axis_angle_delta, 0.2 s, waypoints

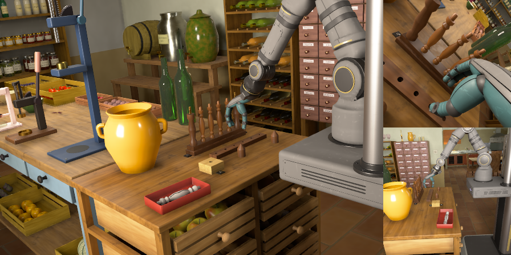R 491 -12 81, 0 0 -100, 100 1 0, 45, tips 13 11 104, 17 69 105, 3 68 106. Base. Camera -444 978 506, 73 -62 -30, -66 -74 -10

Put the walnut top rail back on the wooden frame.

position: 0.0 0.0 -3.6; rotation: 0.62 -0.78 0.06 0.4; gripper: 4.5; thumb: 0.0 0.0 0.0; index: 0.0 0.0 0.0; middle: 0.0 0.0 0.0
base: 0.0 0.0 0.0
